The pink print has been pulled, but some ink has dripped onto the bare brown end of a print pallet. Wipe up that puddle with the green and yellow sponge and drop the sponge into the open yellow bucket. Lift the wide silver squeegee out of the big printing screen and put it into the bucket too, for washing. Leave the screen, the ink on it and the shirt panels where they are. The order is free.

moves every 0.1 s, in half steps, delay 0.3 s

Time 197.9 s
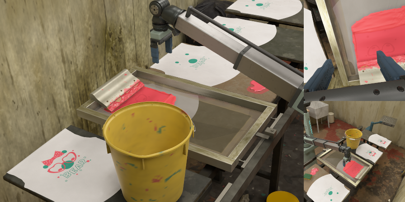C532 R497722688500600500444500417094e516673675

hold
R496500500502502505500
R492500499508504512500
R484500496508510512500
R477500492504516508500
R467498490497524503500
R461498485496530500500
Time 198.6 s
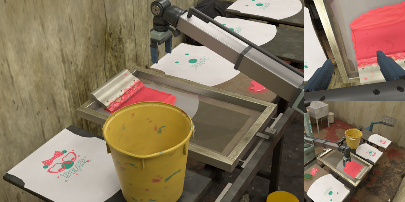C532 R496722688495600504443500418094e518673673

R449498483494538498500
R444498479494544498500
R438498477494546498500
R438498477496548500500
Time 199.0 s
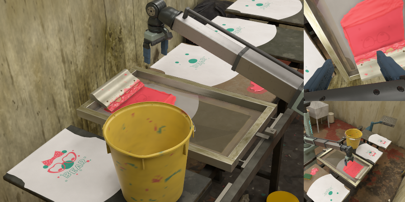C532 R489722686494600503428498430094e513673671

R436498478496550500500
R436498476497550503500
R437498479499548504500
R436496476499548504500
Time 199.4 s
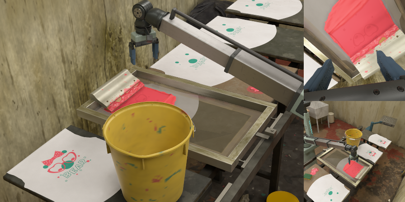C532 R474721681496600501407496463094e497672668

R434496478499548504500
R437498479499550504500
R437498479499550504500
R436498476499550504500
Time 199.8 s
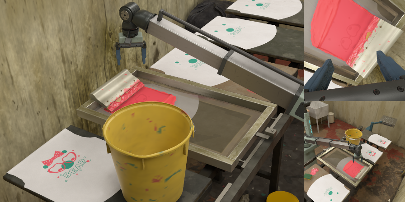C532 R463721676494600502400494493094e488671664

R441498480500546504500
R445498482500544504500
R452498485499536502500
R460500487499530502500
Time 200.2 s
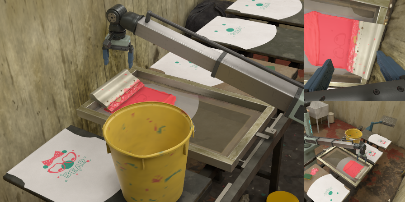C532 R448720672492600504406491532094e474671659

R471500492499522502500
R483500494499514502500
R491500497
R497500497500502500500
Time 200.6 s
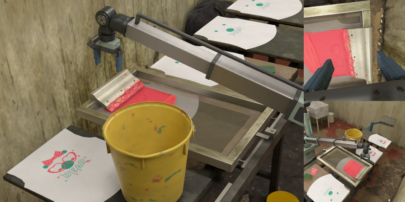C532 R440720669492600505415490551094e467670656

hold
R500500500
R500500500500500500478
R499504504
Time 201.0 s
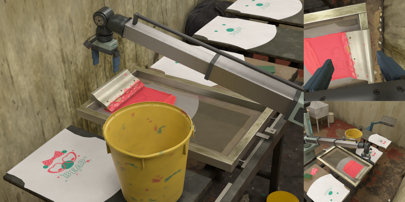C532 R438720668492600506417490555094e465670655

R499512508
R498528516499500497500
R500542523498500495500
R498556533496500494500
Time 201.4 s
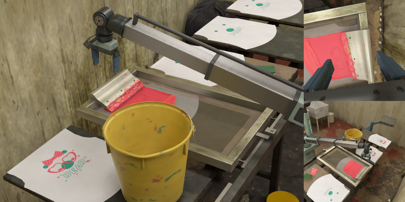C532 R438720669492600506417490555092e465671655

R498564540494500493500
R497572544494500493500
R497572542496500494500
R497570537496502494500
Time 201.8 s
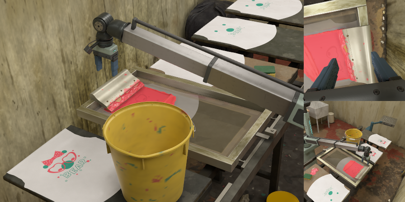C532 R438730674495600503417494555072e463678660

R496566535496502492500
R495560530
R497550520499500497500
R498538512
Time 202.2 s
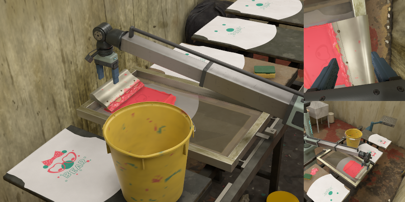C532 R437745683500600500417500556072e460691670

R496532505
R497522501
R497514501
hold
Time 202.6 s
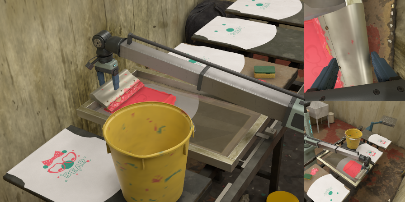C532 R437755687502600499417502556072e457701676

hold
R500500500500500500460
R500500500500500500460
R500500500500500500460
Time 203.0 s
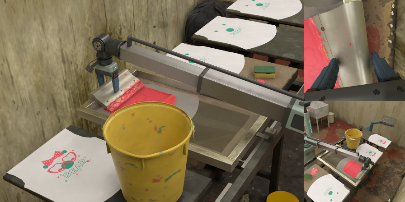C532 R436758687502600499417502556072e457704676

R500500500500500500460
R501500498500500500460
R501502498500500500460
R501508498500500500460
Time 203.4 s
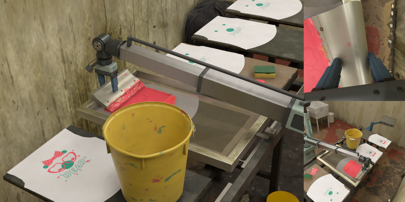C532 R436757687502600499417502556057e457704676

R501508498501500503460
R501508498501500503460
R501508498501500503460
hold
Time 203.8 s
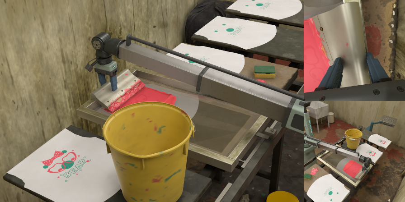C532 R436757687503600498417504556053e456703677

hold
hold
hold
hold
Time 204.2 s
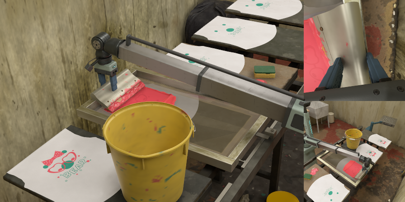C532 R436757687504600498417504556052e456703677

hold
hold
hold
hold
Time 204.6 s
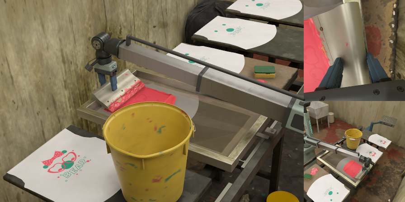C532 R436757687504600498417504556052e456703677

hold
hold
hold
hold
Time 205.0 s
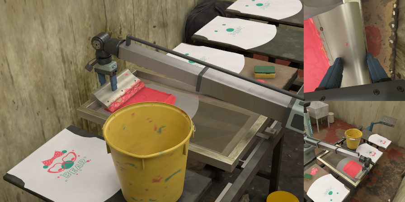C532 R436757687504600498417504556052e456703677

hold
hold
hold
hold
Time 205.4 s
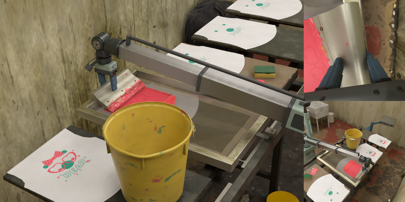C532 R436757687504600498417504556052e456703677

hold
hold
hold
hold
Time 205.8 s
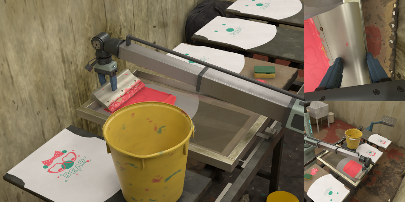C532 R436757687504600498417504556052e456703677

hold
hold
hold
hold
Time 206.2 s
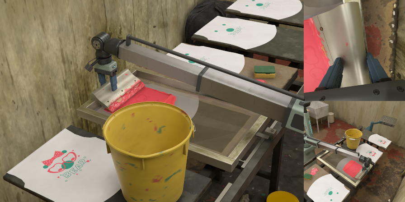C532 R436757687504600498417504556052e456703677

hold
hold
hold
hold
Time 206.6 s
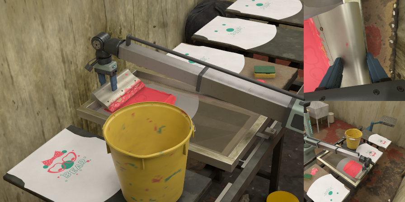C532 R436757687504600498417504556052e456703677

hold
hold
hold
hold
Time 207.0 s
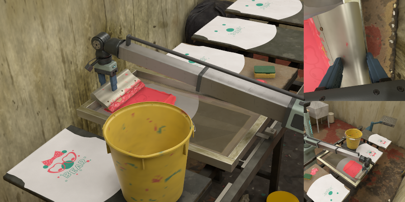C532 R436757687504600498417504556052e456703677

hold
hold
hold
hold
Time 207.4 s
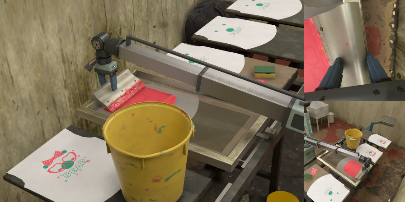C532 R436757687504600498417504556052e456703677

hold
hold
hold
hold
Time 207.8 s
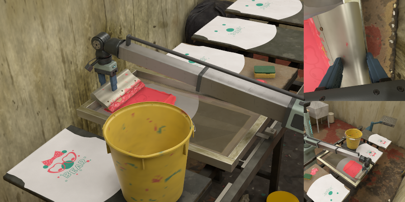C532 R436757687504600498417504556052e456703677

hold
hold
hold
hold
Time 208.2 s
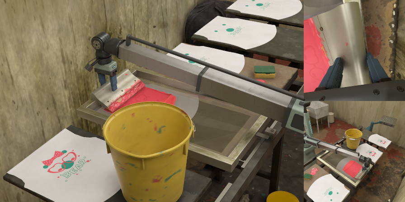C532 R436757687504600498417504556052e456703677

hold
hold
R501504496
R503500497
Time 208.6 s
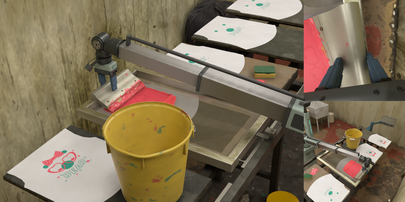C532 R436757687504600498417504556052e456703677

R503496497
R503494497503500503460
R503492497503500503460
R504490495503500503490
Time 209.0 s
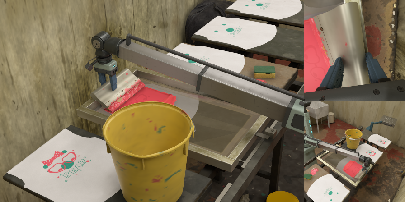C532 R436755687503600498417504556049e456703677

R507488494502500505490
R509486493504500506490
R512482490505500508490
R517478487507500511490
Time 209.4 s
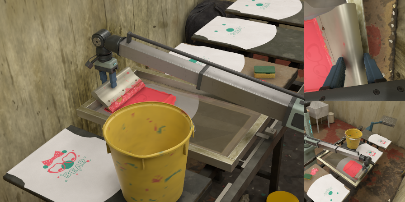C532 R437752686503600498417504556041e457700676

R523476485511500517490
R525476484514502520490
R528478481516502525490
R528484483519500528490
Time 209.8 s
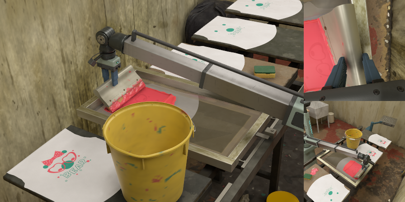C532 R440748685497600502417497556036e462697673

R531486479522500532490
R531488479522500534490
R531492479522500534500
R529496479522500532500
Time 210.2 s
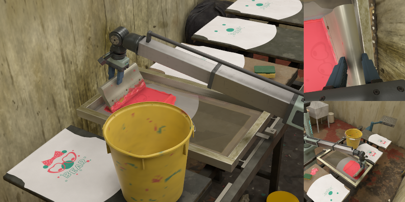C532 R446743680476596516420471553034e481694660

R526498482519502528500
R521500484516500525500
R514502490511500517500
R508502495507500511500
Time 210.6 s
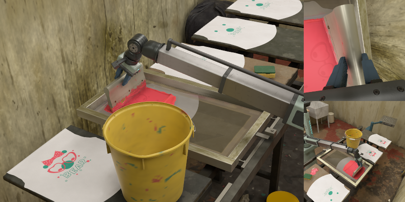C532 R452742677458586529429449548033e496697650

hold
hold
hold
R500500500
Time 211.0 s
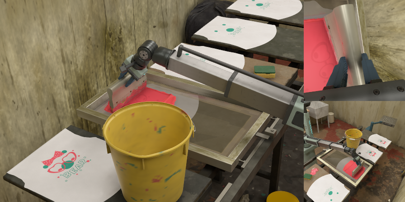C532 R455742674449579534435438544033e506702644

hold
hold
hold
R499500502500500500510
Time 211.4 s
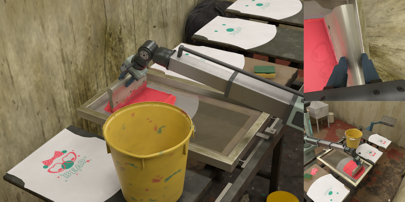C532 R455741674449579534435439544033e506702644

hold
hold
R500500500
hold
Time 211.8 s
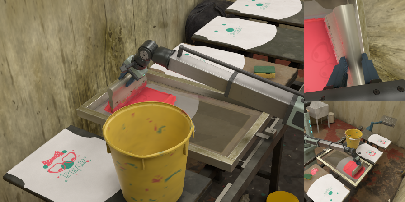C532 R455741674449579534434439544033e506702644

hold
hold
R498502499501502498500
R496504499503502492500
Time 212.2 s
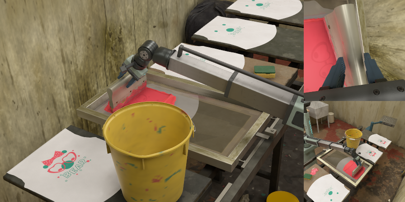C532 R455741675449579534434439544043e506702644

R493504495506504485500
R492504493506506477500
R492506493507508470500
R491508495508510467500
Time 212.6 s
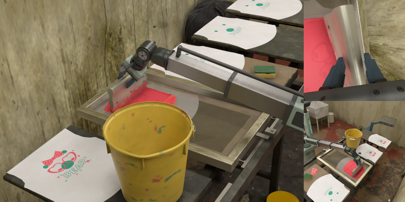C532 R454742674452580536433440544043e505702643

R492510493509510463500
R494510493510510461500
R496510494510510461500
R494510493510510461500
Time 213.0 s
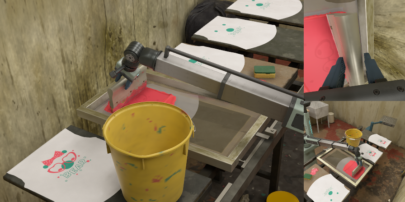C532 R452744673476587544423456545043e489699638

R498510495509510463500
R500510496509510463500
R502510494509510465500
R501508496508510467500
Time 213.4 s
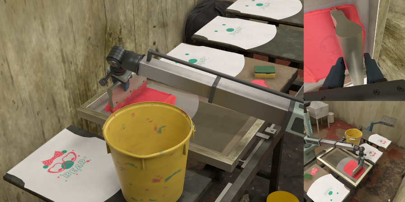C532 R452746672503586551416474549043e473701634

R503506497507510469500
R503504499506508472500
R503502499503504480500
R503502499503504486500
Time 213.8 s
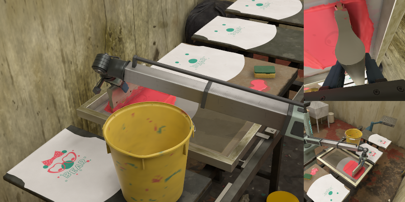C532 R452747671524580554416490553043e463705631

R503502499503502492500
hold
R502500501
R500500500500500500460
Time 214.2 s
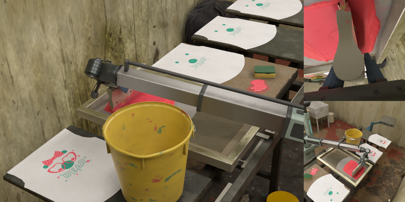C532 R452748670537575555417499556043e455708631

R500500500500500500460
R500500500500500500460
R500500500500500500460
hold
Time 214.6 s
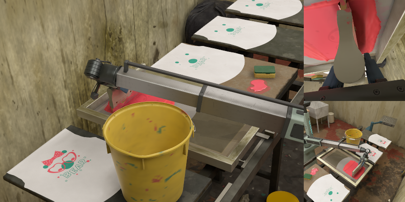C532 R453748670537574556417500556043e455709630

hold
hold
hold
hold
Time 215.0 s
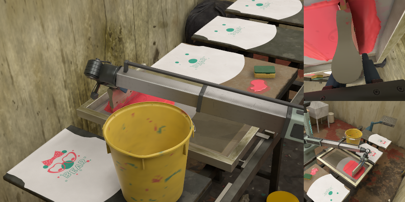C532 R453748670537574556417500556035e454709630

hold
R500494500
R500486500
R502472501
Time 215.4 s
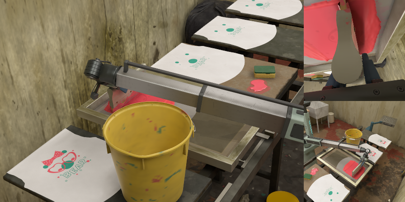C532 R453748670537574556417500556035e454709630

R503460499
R503446491499502502500
R504432478499502504500
R509422463495500507500
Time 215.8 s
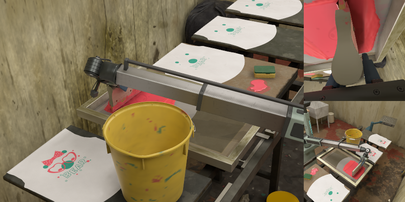C532 R453745670537575555417500556035e455707631

R514418450492500510500
R520416435491502514500
R522414418487502519500
R525414409486502520500
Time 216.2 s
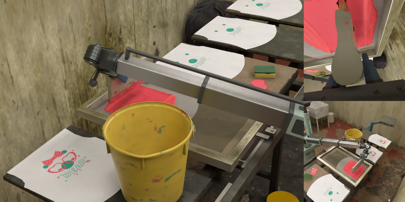C532 R455729663533579551417498556035e459689626

R527416410485502522500
R526416407485502524500
R524416405483500524500
R524414400483500524500
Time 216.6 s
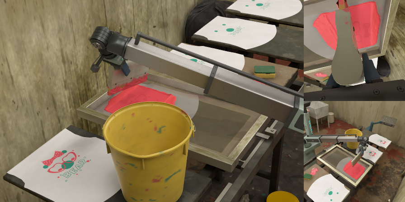C532 R459714648523588543419493558035e467674618

R524414405483500524500
R526414405481500523500
R526412401481500523500
R525412403479500522500
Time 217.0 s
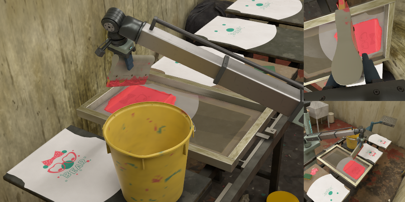C532 R464697628506595530421486560035e481654606

R527412403479500522500
R527412403478500520500
R526412401477500517500
R525414403477500517500
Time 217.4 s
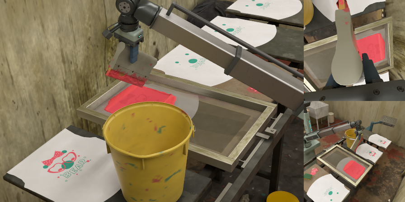C532 R470676605488598513424482563035e498633593

R528418400476500514500
R530428396474498512500
R532438390472498511500
R533454388471498510500
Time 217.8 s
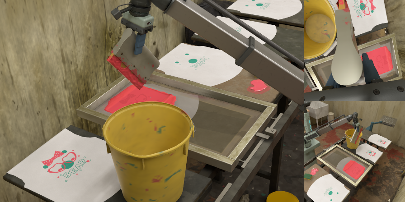C532 R475661587477597498426484566035e507621586

R535466381470496512500
R533482388472496513500
R532496397472496511500
R525506413476498508500
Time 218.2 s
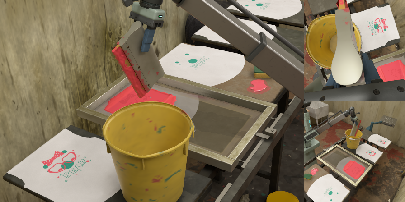C532 R482650563469593478427492567035e517612575

R519508432482498508500
R512506451487498506500
R507504475492500504500
R504502489
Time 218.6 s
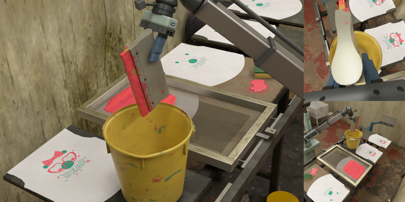C532 R488650541463583459425499567035e529618563

R501500496
R500498500499500502500
hold
hold
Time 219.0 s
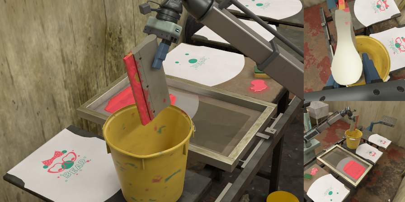C532 R489650538461581457425500567035e531620562

R498508499
R492518497
R488536493
R484552490498498499500
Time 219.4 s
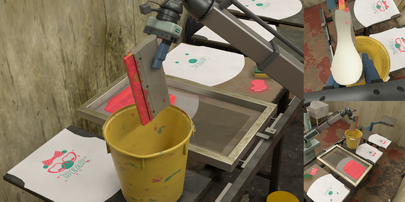C532 R489651538461581456425500567035e531620562

R483572487
R484586490500498500500
R489594494
R496598499
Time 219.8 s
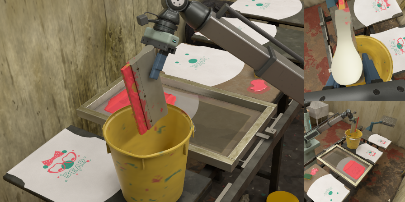C532 R486662536462581456425501566035e528630560

R498602499
R500604500
R502602501
R502604501
